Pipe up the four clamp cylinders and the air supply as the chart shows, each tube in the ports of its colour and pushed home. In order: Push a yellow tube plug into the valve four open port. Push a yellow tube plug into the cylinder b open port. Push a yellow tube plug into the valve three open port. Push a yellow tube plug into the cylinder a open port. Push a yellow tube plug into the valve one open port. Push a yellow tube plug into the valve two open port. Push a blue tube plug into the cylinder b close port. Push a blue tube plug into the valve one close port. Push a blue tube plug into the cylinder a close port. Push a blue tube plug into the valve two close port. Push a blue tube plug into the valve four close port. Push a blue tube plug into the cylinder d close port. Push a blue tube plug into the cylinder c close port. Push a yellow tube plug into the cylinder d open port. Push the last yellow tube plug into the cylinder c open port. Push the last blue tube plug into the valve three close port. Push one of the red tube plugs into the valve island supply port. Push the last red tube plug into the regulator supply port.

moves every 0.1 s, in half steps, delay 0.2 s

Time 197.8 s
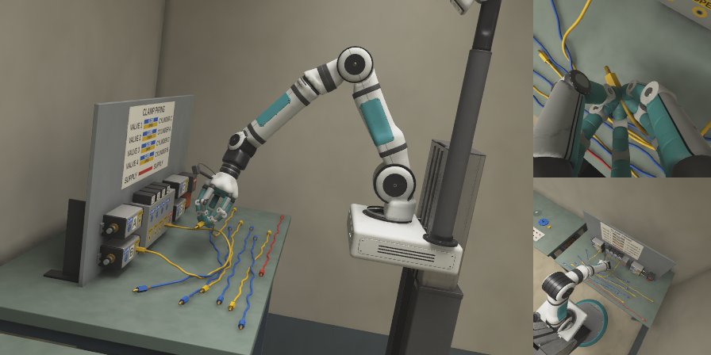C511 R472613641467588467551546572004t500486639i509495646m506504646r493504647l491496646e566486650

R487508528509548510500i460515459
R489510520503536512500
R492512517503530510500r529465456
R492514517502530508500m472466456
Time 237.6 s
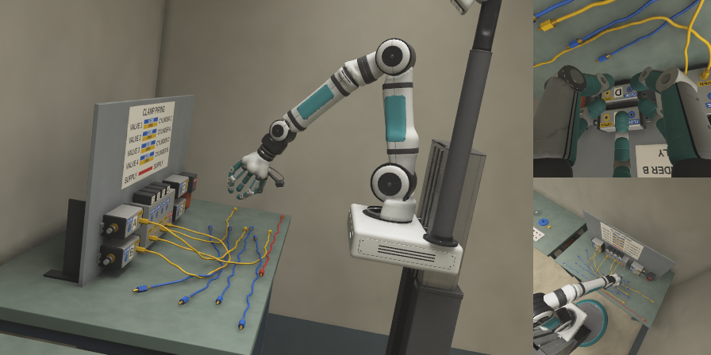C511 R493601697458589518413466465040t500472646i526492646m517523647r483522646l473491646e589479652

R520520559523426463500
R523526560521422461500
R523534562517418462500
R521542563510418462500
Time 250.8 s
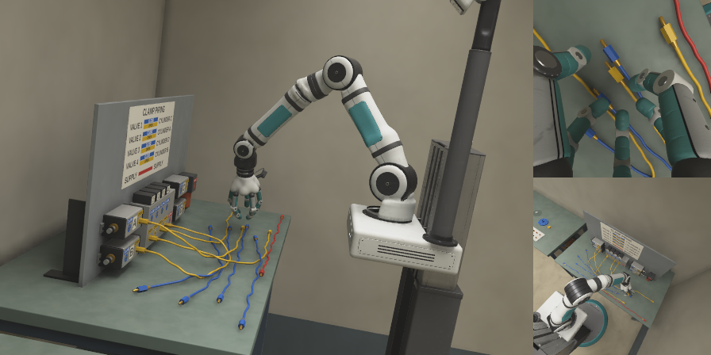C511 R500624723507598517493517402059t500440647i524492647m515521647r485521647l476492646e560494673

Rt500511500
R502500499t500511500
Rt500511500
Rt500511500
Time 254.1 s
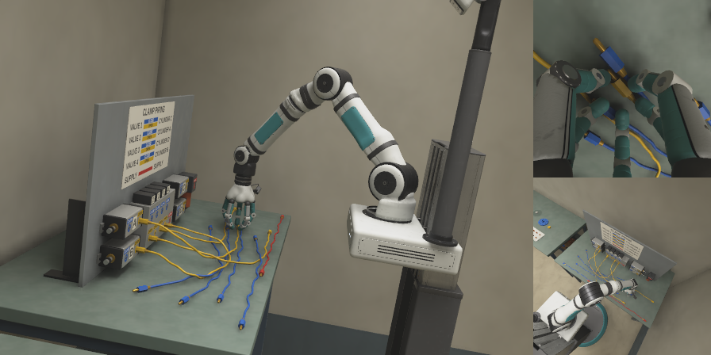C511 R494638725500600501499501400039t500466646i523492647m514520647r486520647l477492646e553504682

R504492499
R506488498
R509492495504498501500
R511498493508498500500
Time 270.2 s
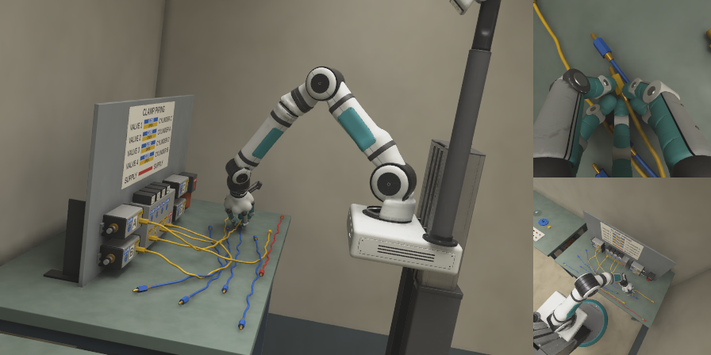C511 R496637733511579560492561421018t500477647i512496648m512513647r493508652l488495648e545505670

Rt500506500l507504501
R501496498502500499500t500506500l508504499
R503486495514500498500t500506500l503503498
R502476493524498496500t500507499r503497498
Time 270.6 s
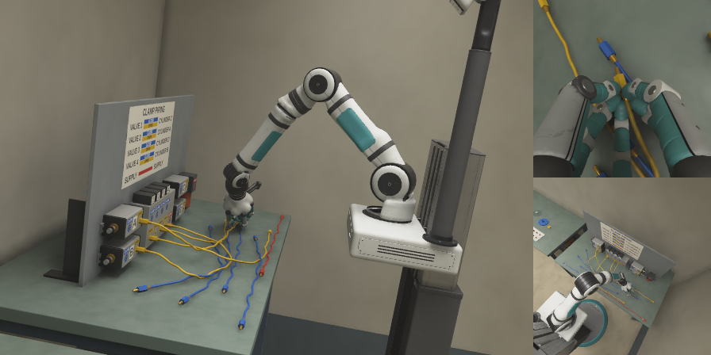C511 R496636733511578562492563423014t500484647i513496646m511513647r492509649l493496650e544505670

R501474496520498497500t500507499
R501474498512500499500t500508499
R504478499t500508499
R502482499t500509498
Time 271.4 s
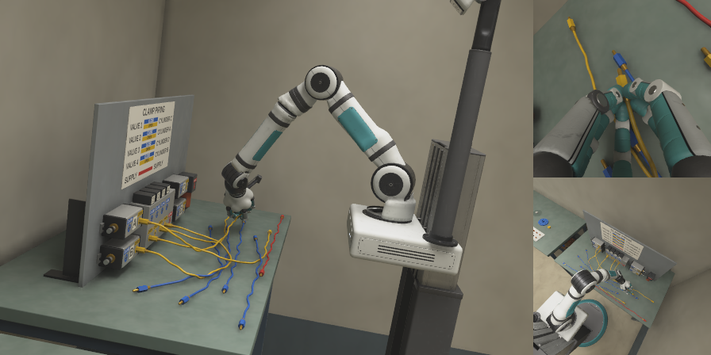C511 R496629732513568572494573432011t500492650i513496647m511514647r493511649l492500650e545504666

Rm493493496r508486492l515502493
R502506501t500512493i491502496m492492495r508485491l516502492
R502514501t500513493i490502495m492491494r509484490l517503491
R502520499t500514492i489502494m491490493r510483489l518503490
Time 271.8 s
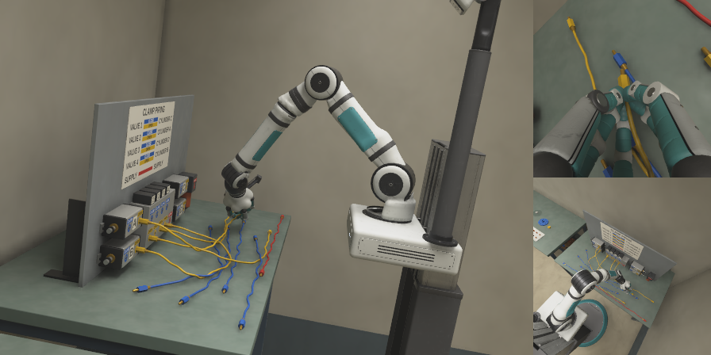C511 R496629732513568572494573432007t500492649i510498645m510511646r495511649l494500650e544504666

R502518499t500512494i492501496m493493495r508485491l516502492
R502510499t500510494i494501497m494495496r507487492l513502493
R502502501
hold
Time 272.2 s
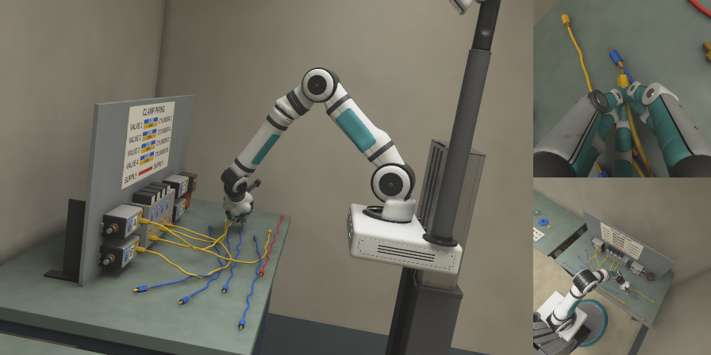C511 R496633732513568572494573432007t500492649i510498645m510511646r494511649l494500650e542506667

Rt500511494i493501496m493493495r507486492l514502493
Rt500500498i508496501m504506500r497500499l497496502
R502498499t500489500m505507500r493506501l493495503
Rt500489500i508496500m505507500l493495503
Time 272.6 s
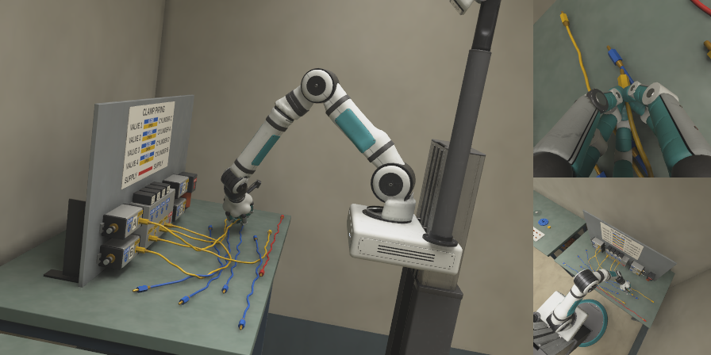C511 R496633732513568572494573432009t500491649i511498645m511512646r494512649l494500650e542506667

Rt500489499i508497500m504507499r494506500l492496503
Rt500488498i508497499m504508499r494507500l492497503
Rt500488497i509497500m505510500r495507499l492497502
Rt500485499i511497501m506509501r495507499l492497502
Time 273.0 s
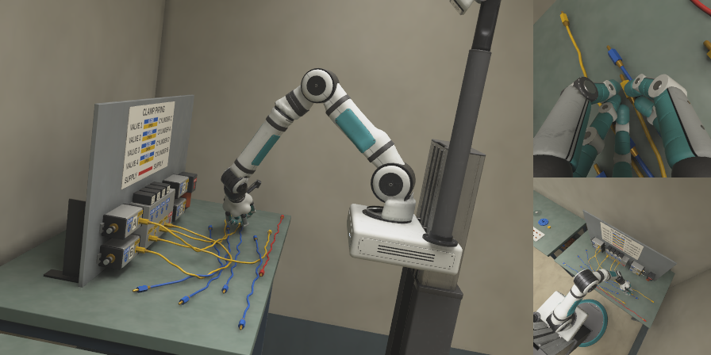C511 R496633732513568572494573432031t500477648i521493645m516520645r487518649l487496653e542506667

Rt500482500i512496502r495507499l492497502
Rr495507499l492497501
Rr495507498l492498501
Rr495507498l492498501
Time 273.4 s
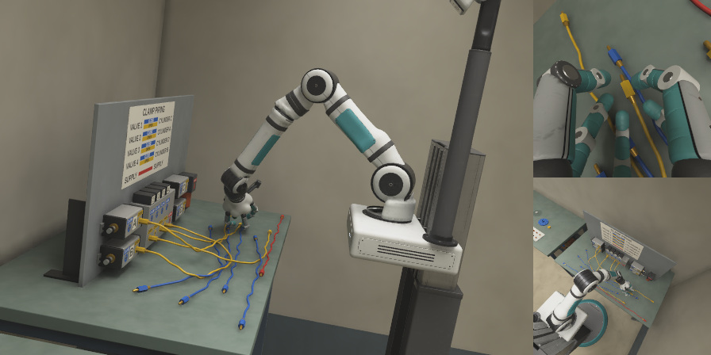C511 R496633732513568572494573432056t500458647i533489647m522529646r483524647l479493655e542506667

Rr495507498l492498500
Rr494510499l492497500
Rr492514502l492497500
Rr493515504l492497500
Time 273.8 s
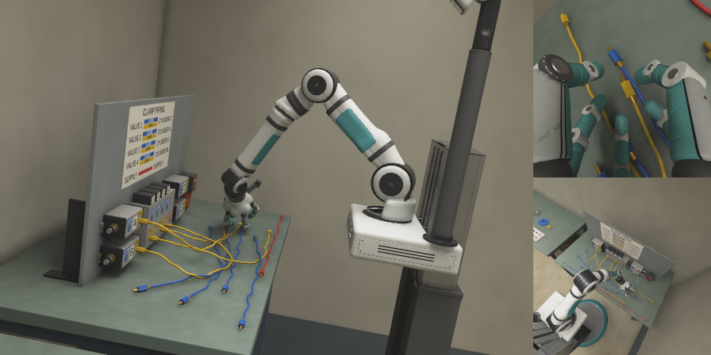C511 R496633732512568572493573432060t500455647i535489647m522529646r480525644l471491655e543506667

Rr497512503l492497499
Rr500509503l492497499
R502504499501500498500t500506500i494502499m496496500r501506503l492498498
Rt500510500i490503500m494493501r505494502l507503498
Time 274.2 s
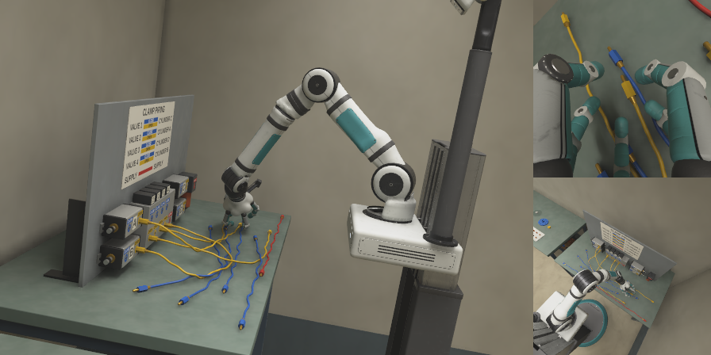C511 R496632732512568572493573432063t500455647i535489647m522529646r478530645l462488655e543506667

Ri490503500m494493501r502491502l511504497
Ri493502500m495493500r501490502l513504497
Rr505489499l509503496
Rr505493498l506502496
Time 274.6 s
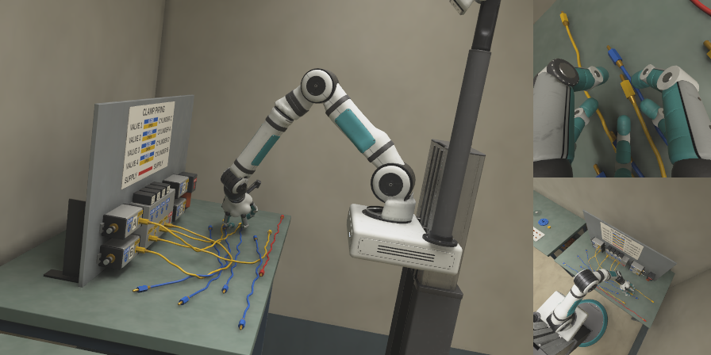C511 R496633732513568573494574433049t500464647i526491647m517523647r481527648l467489652e542507667

Rl505502497
Rl504501498
hold
hold
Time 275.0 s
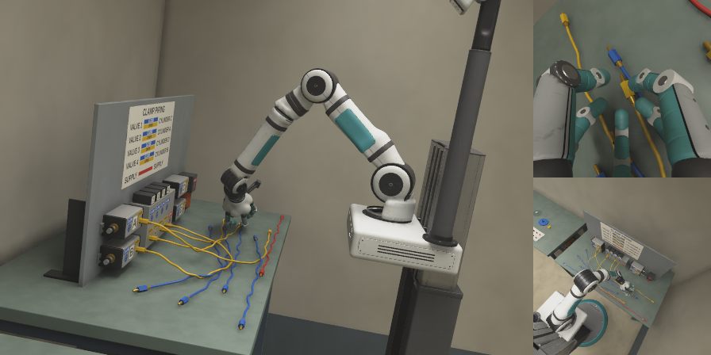C511 R496633732513567573494574433040t500465647i524492647m514520647r485519647l476492648e542507667

R501492496490506494500
R501486489480512489500
R500482485465516487500
R500482485451518488500
R501484487445514494500
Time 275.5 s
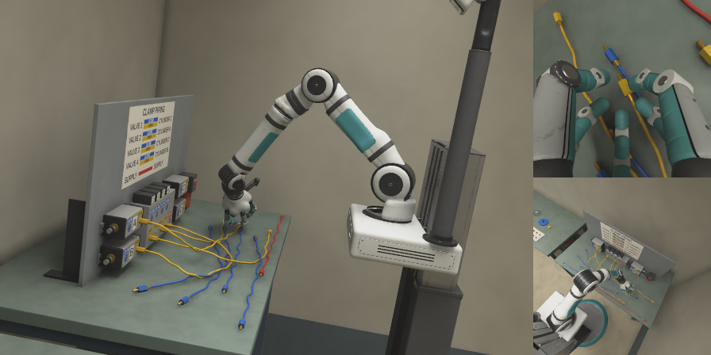C511 R496632730521573565494567426040t500465647i524492647m514519647r485519647l477492647e543506668

R501488487442512499500
R501490487441510506500
R503492489443506511500
R503494489445504517500
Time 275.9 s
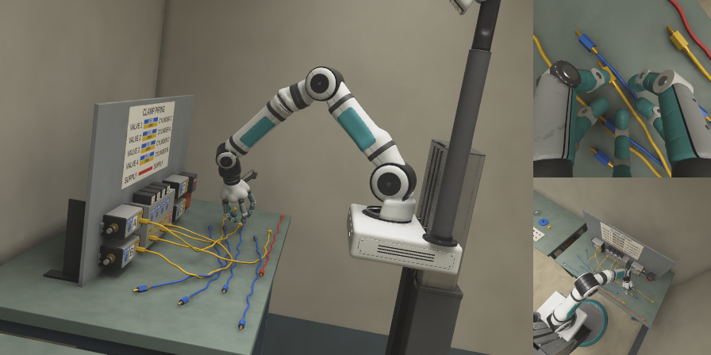C511 R496629726529592528487533407040t500465647i524492647m514519647r485519647l477492647e547505674

R503496489446504521500
R505500488447504527500
R507504488450502530500
R506508486455502531500
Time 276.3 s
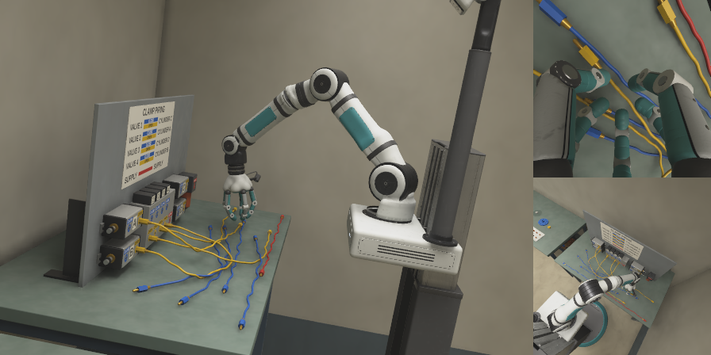C511 R496629722513598484483487402040t500465647i524492647m514519647r485519647l477492647e552505683

R506512486460504529500
R506518492477504521500
R503520497
R503520497
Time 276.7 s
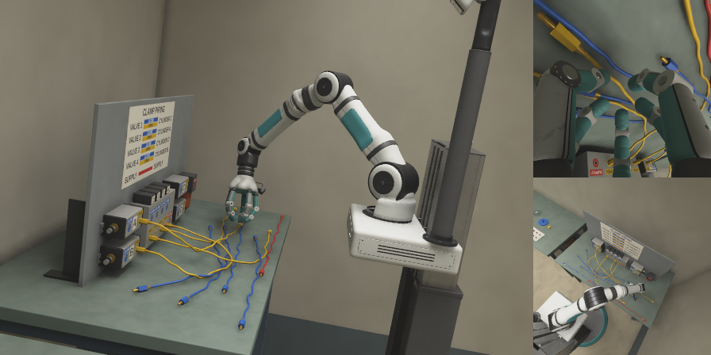C511 R496631719495591460486459410040t500465647i524492647m514519647r485519647l477492647e556508691

R501518498
R504514499
R506510500
R516506498
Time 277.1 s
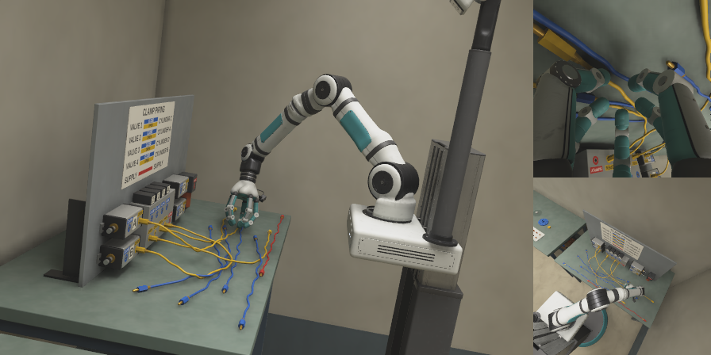C511 R496635718493591458487458410040t500465647i524492647m514519647r485519647l477492647e555510692

R526502497
R531500498
R531500498
R531498498
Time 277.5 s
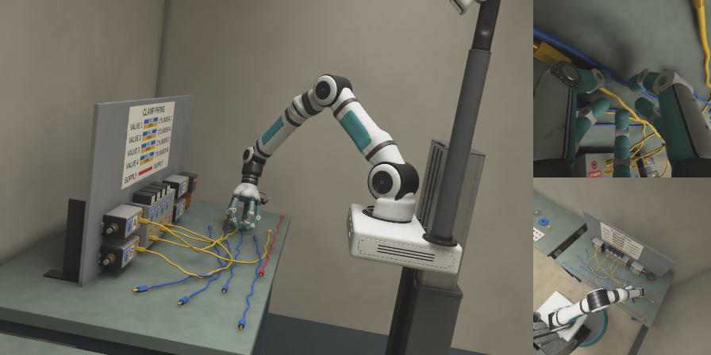C511 R499636718493591458486458410039t500466646i524492647m514519647r485519647l477492647e556509692

R532498495
R532498497
R529498498
R514488498
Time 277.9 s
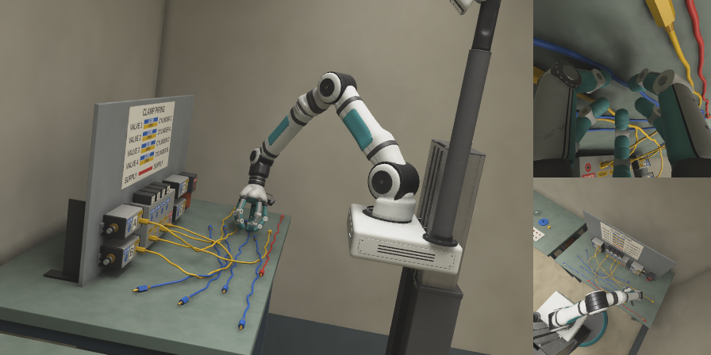C511 R506636718493591458487458410039t500467646i524492647m514519647r485519647l477492647e559506692

R500478500
R489472507506500498500
R484472517514500498500
R478476527524500496500
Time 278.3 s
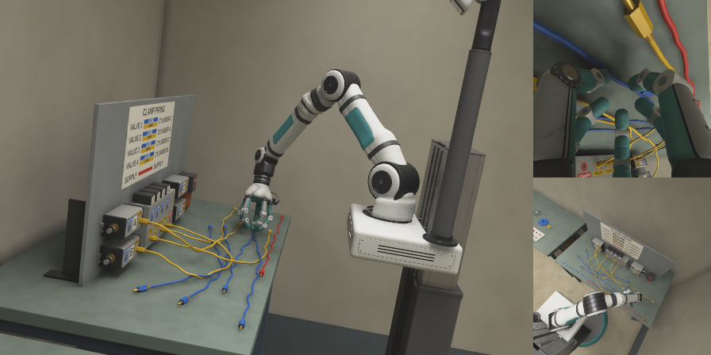C511 R508634718493591459486458410039t500466646i524492647m514519647r485519647l477492647e561504691

R474480534534500495500
R473482538538500494500
R473482538538500494500
R473482538538500494500
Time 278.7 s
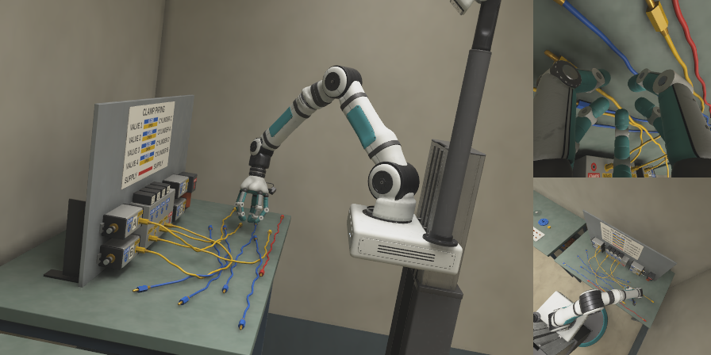C511 R503629725496597478485477404040t500465646i524492647m514519647r485519647l477492647e560501685

R475484536536500496500
R485490523522500498500
R496496507
R502498501502500499500
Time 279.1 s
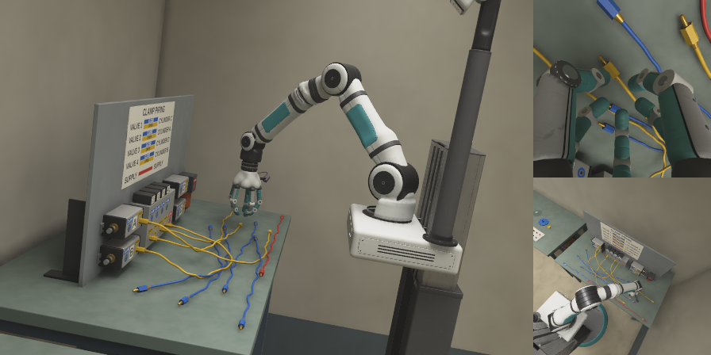C511 R497626734500600504485504401040t500465646i524492647m514519647r485519647l477492647e559500681

hold
hold
hold
hold
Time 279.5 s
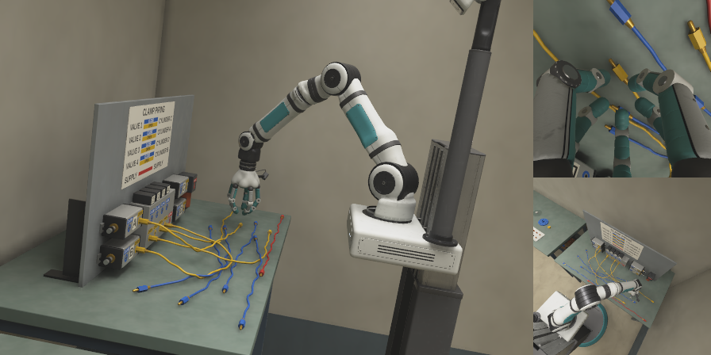C511 R497626734501600505485505401040t500465646i524492647m514519647r485519647l477492647e559499681

R501522498
R503544495500502500500
R503548497
R502538499
R502528499
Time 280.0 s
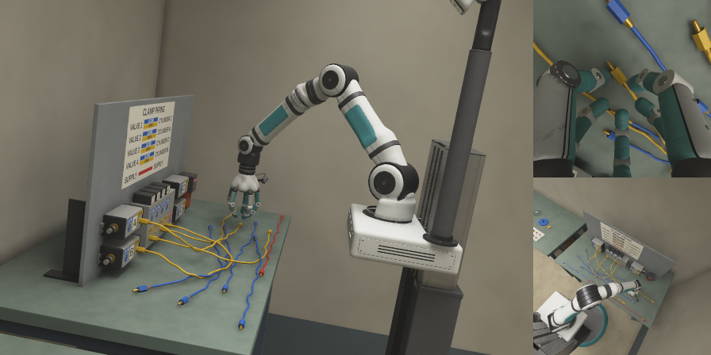C511 R497633734501600505484505401040t500465646i524492647m514519647r485519647l477492647e556503683

R501520498
R501512498
R502508499
R502506499
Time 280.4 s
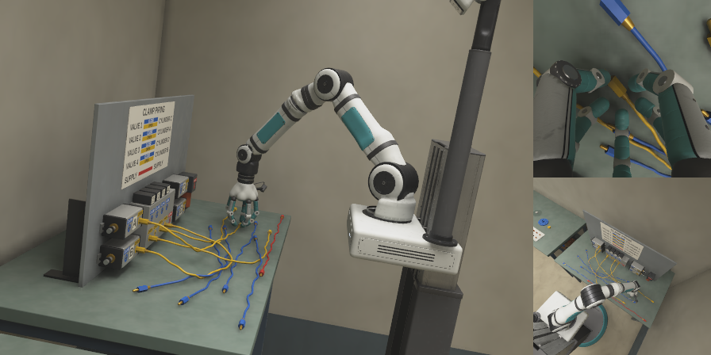C511 R497638734501600505484505401040t500465647i524492647m514519647r485519647l477492647e554505685

Rt500501500
hold
hold
Ri496502500m497497500r503497500l505502499
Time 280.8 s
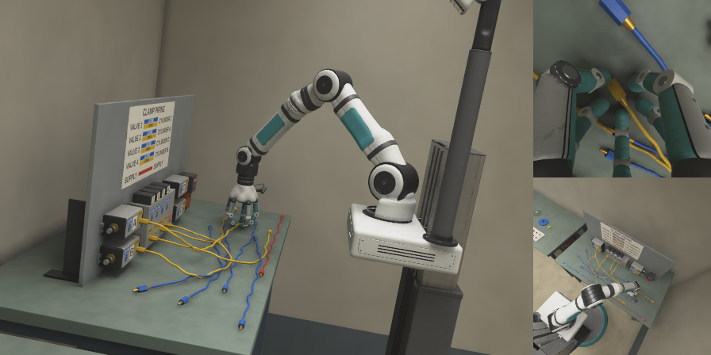C511 R497639734501600505484505401039t500466646i524492647m514519647r485519647l477492647e554505685

Rl505502499
Rt500500501m498497500r503497500
Ri496501500m498496500r502497500l503501500
Rm498496500r502496500
Rm498497500r502496500l501500500
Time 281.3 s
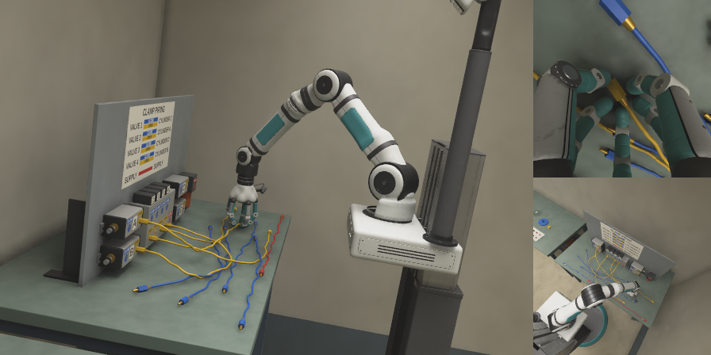C511 R497639734501600505484506401033t500466647i519494647m511515647r489516647l482494646e554505685

Rm497497500r503496500
Rt500500499
hold
hold
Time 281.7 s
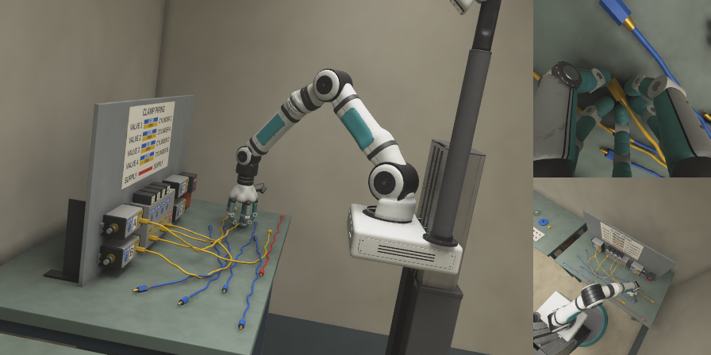C511 R497639734501600506484506401028t500466647i518494647m509513647r491512647l483494646e554505685

Rt500501499
Rt500502499
R504500499502500499500t500499501i498501500m498497499r502497499l501500500
R503500495520500497500t500498501i495502500m496495499r504495499l504501500
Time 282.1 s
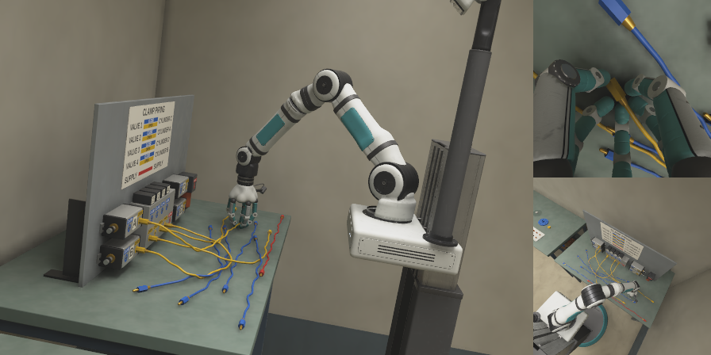C511 R497639734501600505484505401028t500465646i518494647m509513647r491512647l483494646e554505685

R502498493536500494500i495502500m496495499
R499494490544500492500i494502499m496495499r504495499l504502500
R499494490545500492500i499500499m495495500r502500499l505502500
R499492490546500494500m494494501l500501500
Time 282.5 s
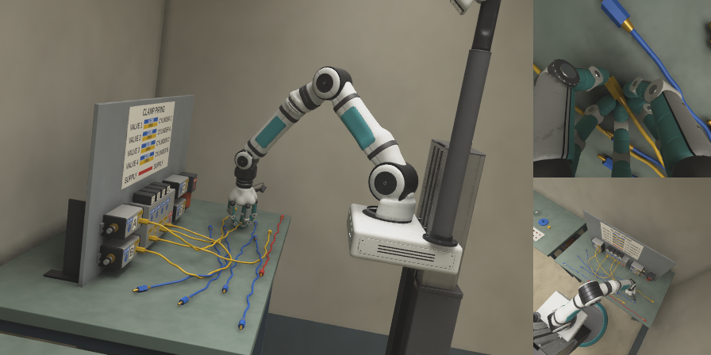C511 R497639733506595531485531406025t500463647i514496647m508509648r492508648l485495647e552503679

R500490492548500493500m493493500l500500499
R500488492548500493500t500503499i494502498m494493495r506495497l506502497
R498492494532500495500t500509497i488504494m490488488r510490493l513504493
Rt500513495i482506489m487484483r514485488l519507489
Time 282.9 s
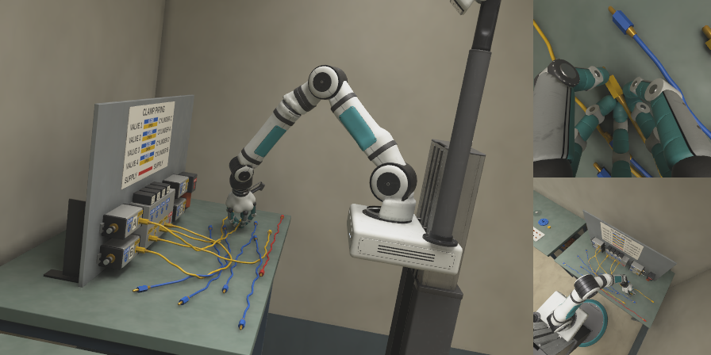C511 R497637732510580560488561421020t500465646i513495646m505505650r492507647l487495647e547504671

Rt500511496i482507489m488485485r513485487l519507488
R502498501502500499500m490486488r512485488
Rt500503500i486507492m491489492r510488491l513507492
Rt500500501i488506494m492491495r509490493l510507494
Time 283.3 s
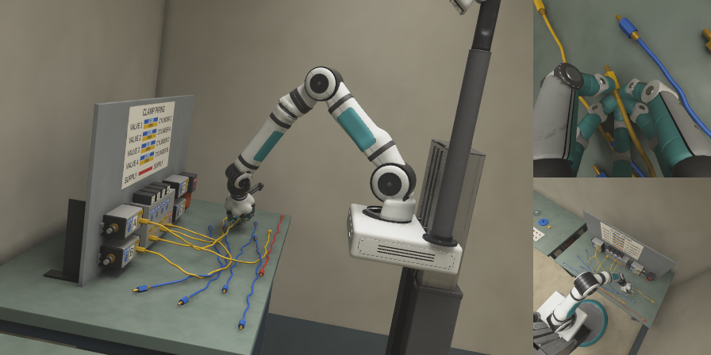C511 R497636732510578562488563423009t500474643i510494646m503501645r495505645l492494645e545505670

Rt500503499i485507491m490488493r511487490l513507492
R502490499512500499500t500511495i475511482m482478484r518478481l523511483
R501480498524500498500t500517491i468513473m477471474r523472472l530513475
R499476498522500498500i468513473m477471472r523472471l530514474
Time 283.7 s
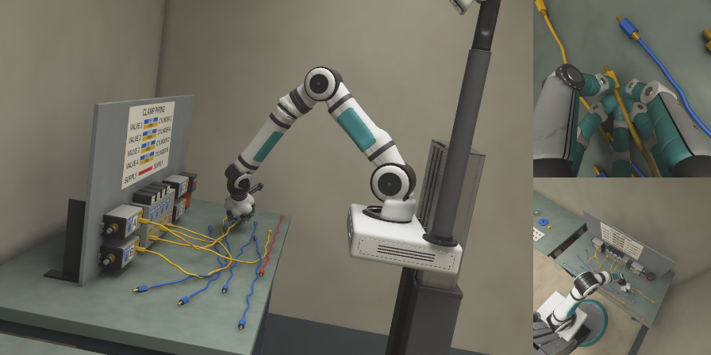C511 R497636732511575565488566426008t500475643i510494647m502501648r493506647l492494646e545505669

R499474498514500498500t500512494i467514473m477472471r524471472
R502476499
R502480501502500499500r525471472
R502488501t500512494i467514472m478473471r526470471l530515473
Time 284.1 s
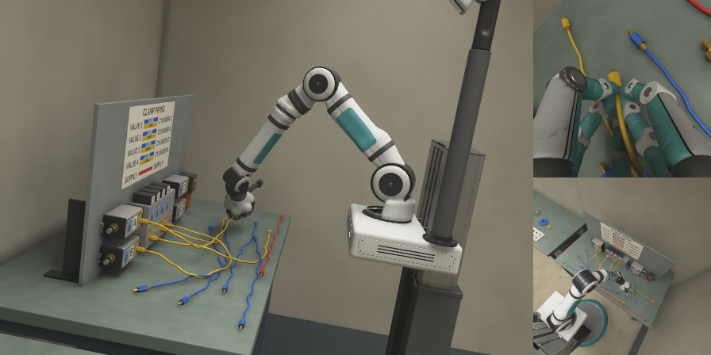C511 R497630732512567573489574434004t500480641i509494647m501498647r493504648l493493646e544504666

Rt500513493i466514471m477472470r526469469l531516472
Ri465514470m477471468r527467467l532516471
Rt500514492i464514468m477470467r528466465l532516470
Rt500515491i463514467m476469465r529464463l534516468
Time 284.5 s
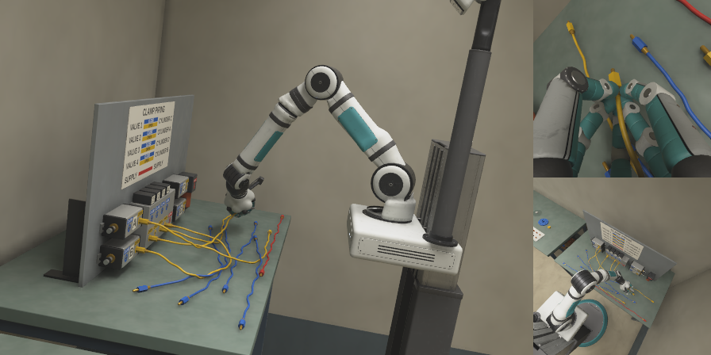C511 R497629732512567573489574434004t500480641i509494647m500498647r493504650l493494646e545504666

R501480496501498502500i463515466m475469464r530464461l534516467
R500456492504496505500t500516491i462515465m475468463r530463460l535517466
R495434472508486506500t500517490i461515464m474467462r531462458l536517465
R488422449515472502500i461515462m474467460r531462457l537518463
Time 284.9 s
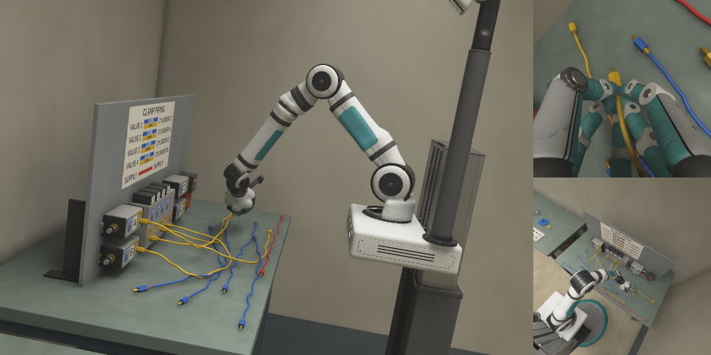C511 R496625731510566574489575434004t500480641i509495647m501498647r494504650l493493646e547501665

R480426427518460497500t500518489i460515461m473466459r532461455l537518462
R476440413521452494500t500520487i458516457m472464454r533459450l539519458
R472458406523446492500i458516456m472464453r534458449l540519457
R469470403523442492500
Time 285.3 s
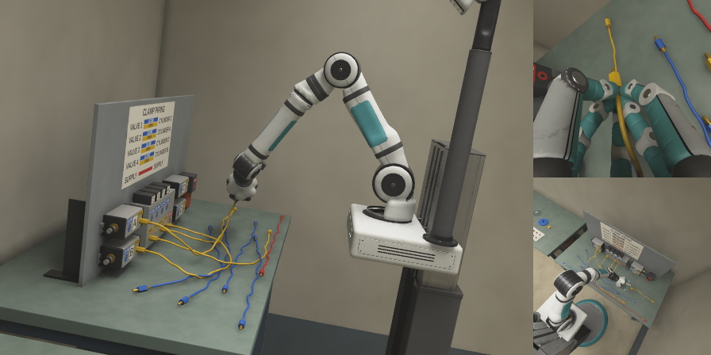C511 R491610717488557582507582444003t500481642i509495647m501498647r494504650l493494646e557491654

R469480403521442494500
R469488403521442494500
R467496401519442495500
R463504402518442497500
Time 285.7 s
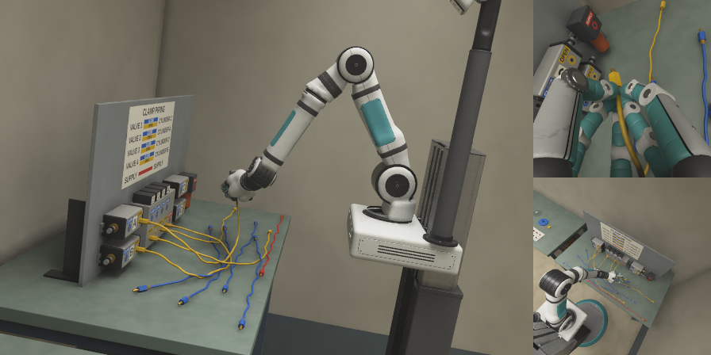C511 R483605695456544578531589467003t500481642i510495647m501498647r494503650l493494646e562488645

R463510404516442498500
R462516405514444498500
R460524407510448499500
R457532410508452500500
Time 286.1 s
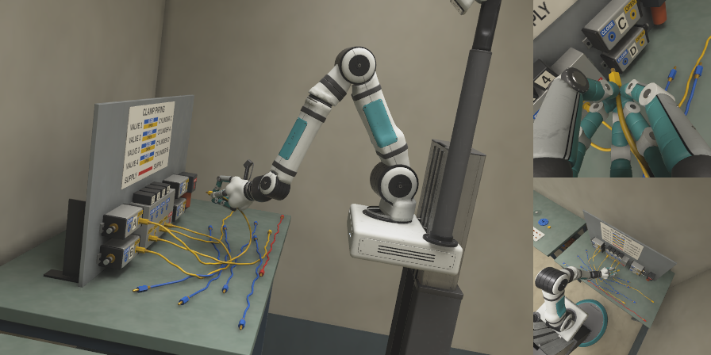C511 R473607670425536555542591498003t500481642i510495647m501498647r494503650l493494646e560489640

R455542417506456498500
R454552421504458499500
R453564434501464498500
R452574447501472496500
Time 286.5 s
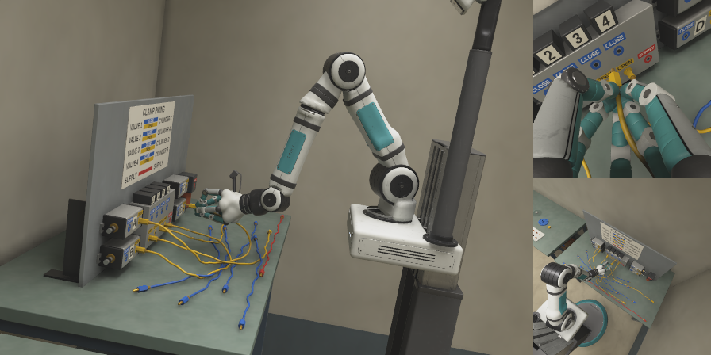C511 R462617651412535530541590515003t500481641i510495647m501498647r494503650l493493646e550496637

R458574466501484496500
R469564486
R483540498499498498500
hold
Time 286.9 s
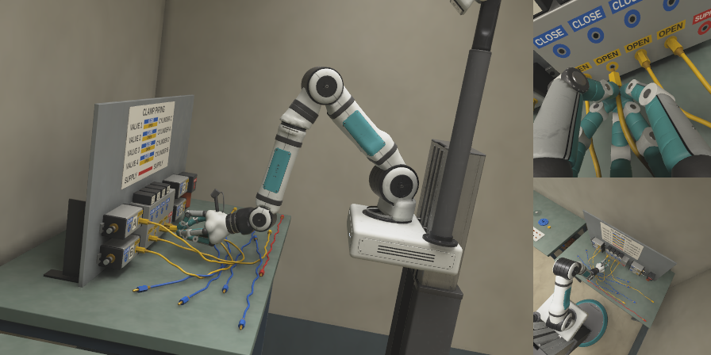C511 R455630644410537522542589520003t500481641i510495647m501498647r494503650l493493646e537508634

hold
hold
hold
hold
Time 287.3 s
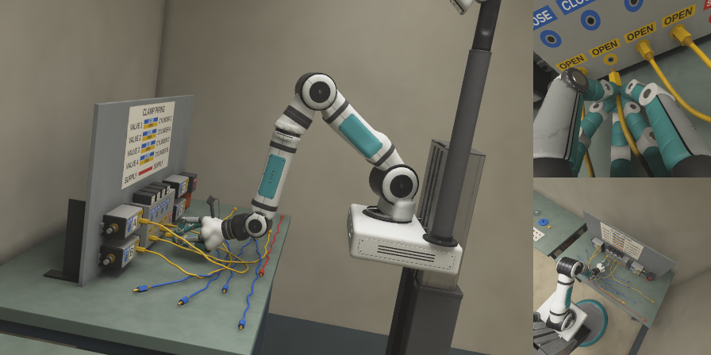C511 R454632644410538521542588520003t500481641i510495647m501498647r494503650l493493646e536510634

hold
hold
R503498503
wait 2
R488498503
R476496504501502502500
R476496504
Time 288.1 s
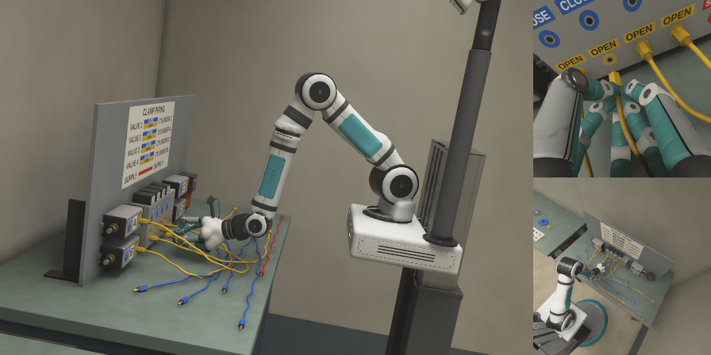C511 R453632644410538521542588520003t500481641i510495647m501498647r494503650l493493646e536510635

R484496502
R492498502
R495500504
R495500504
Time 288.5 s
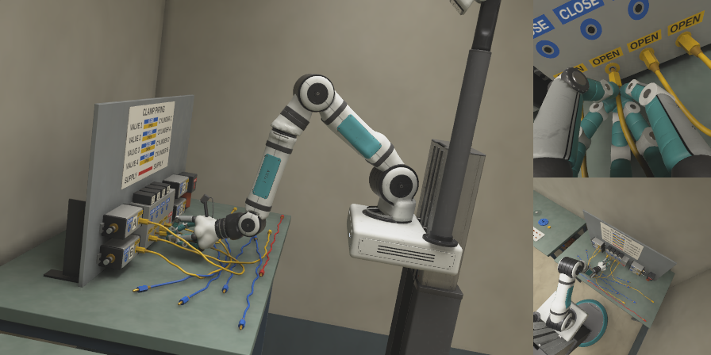C511 R448632645410538522542589520003t500481641i510495647m501498647r494503650l493493646e535511635

R495498504
hold
hold
R495502504
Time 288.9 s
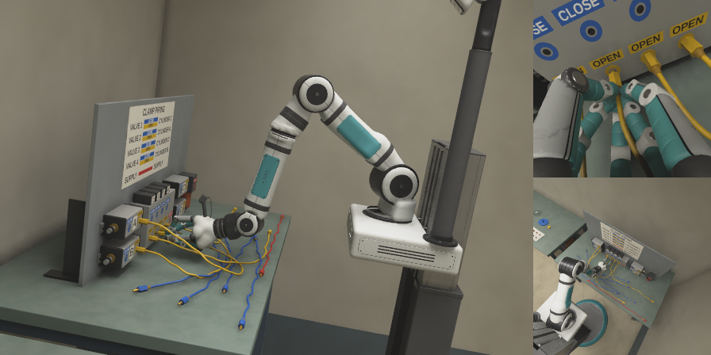C511 R448632645410537522542589520003t500481641i510495647m501498647r494503650l493494646e535512635

R491506505
R487504506
R487502506
R483500507t500520487
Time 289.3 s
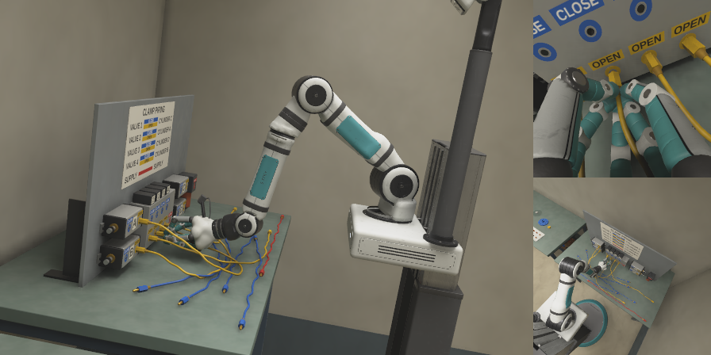C511 R447633645410537522541589520003t500481641i510495647m501498647r494504650l493494646e534513635

R479500506
R477500506
R479500506
R479500506
